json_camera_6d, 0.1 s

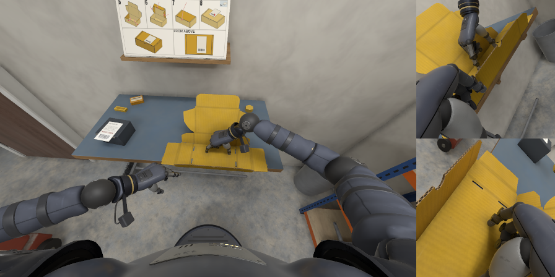R 46 64 672, 0 61 79, -100 -7 5, 63, tips 15 -7 124, 15 99 124, 6 43 74, -10 40 66, -22 39 60. L -147 168 542, 29 46 84, -70 70 -14, 51, tips 15 -1 126, 15 -90 128, 6 -44 73, -10 -40 65, -22 -39 59. Base. Head 0 52. Camera 1432, 0 -62 -79
{"right": {"position": [0.046, 0.064, 0.672], "rotation": [-0.092, 0.789, -0.607, -0.996, -0.074, 0.053], "gripper": 0.063, "thumb": [0.015, -0.007, 0.124], "index": [0.015, 0.099, 0.124], "middle": [0.006, 0.043, 0.074], "ring": [-0.010, 0.040, 0.066], "little": [-0.022, 0.039, 0.060]}, "left": {"position": [-0.147, 0.168, 0.542], "rotation": [0.657, 0.546, -0.520, -0.697, 0.703, -0.142], "gripper": 0.051, "thumb": [0.015, -0.001, 0.126], "index": [0.015, -0.090, 0.128], "middle": [0.006, -0.044, 0.073], "ring": [-0.010, -0.040, 0.065], "little": [-0.022, -0.039, 0.059]}, "base": [0.000, 0.000, 0.000], "head": [0.000, 0.906]}

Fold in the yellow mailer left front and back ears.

{"right": {"position": [0.049, 0.076, 0.685], "rotation": [-0.088, 0.783, -0.615, -0.996, -0.069, 0.054], "gripper": 0.048, "thumb": [0.015, 0.012, 0.126], "index": [0.017, 0.086, 0.126], "middle": [0.006, 0.043, 0.074], "ring": [-0.010, 0.040, 0.066], "little": [-0.021, 0.039, 0.060]}, "left": {"position": [-0.163, 0.124, 0.543], "rotation": [0.722, 0.428, -0.544, -0.620, 0.749, -0.233], "gripper": 0.044, "thumb": [0.015, -0.011, 0.127], "index": [0.015, -0.085, 0.129], "middle": [0.006, -0.044, 0.071], "ring": [-0.010, -0.040, 0.063], "little": [-0.021, -0.039, 0.058]}, "base": [0.000, 0.000, 0.000], "head": [0.001, 0.906]}
